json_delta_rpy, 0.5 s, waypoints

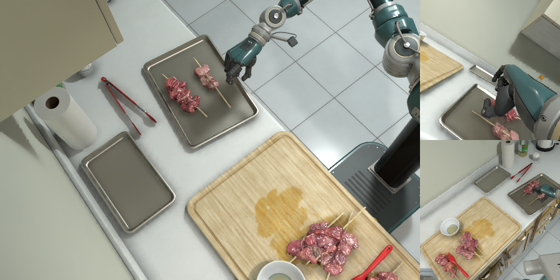R 425 -453 144, 55 20 -81, 82 6 57, 29, tips 16 17 107, 16 78 108, 7 43 74, -10 40 66, -21 39 59. Camera 819 94 1248, -18 -37 -91, -79 60 -9

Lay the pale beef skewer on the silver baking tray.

{"done": true}
